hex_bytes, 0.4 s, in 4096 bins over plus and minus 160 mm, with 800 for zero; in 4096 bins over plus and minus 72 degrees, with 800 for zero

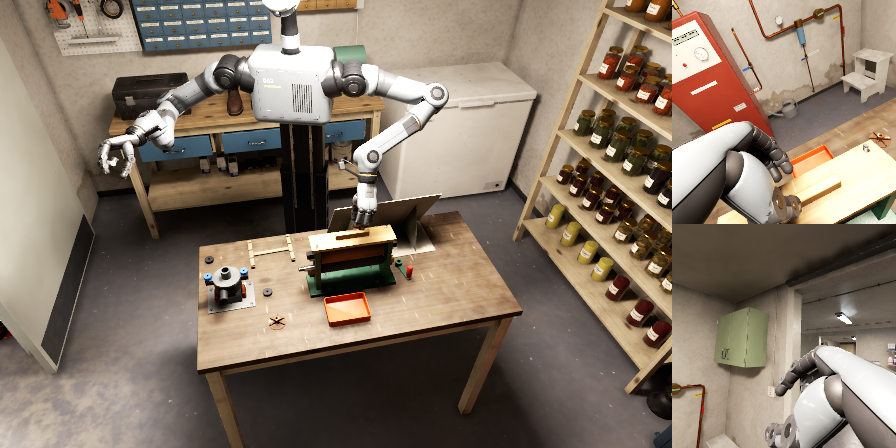R -626 732 1040, 6 57 -82, -68 -58 -45, 19, tips 16 22 123, 26 70 125, 6 44 75, -13 40 67. L 76 986 1125, -25 97 0, -24 -7 97, 26, tips 17 -26 124, 25 -68 125, 6 -68 125, -13 -41 66. Base. Camera 1288, 1 66 75, 100 -1 0

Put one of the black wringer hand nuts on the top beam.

800800800800800800CE38008008008008008008008008008008008009BF80187380F7CC8429D77FE8688008067A580080079B800800800800800800800
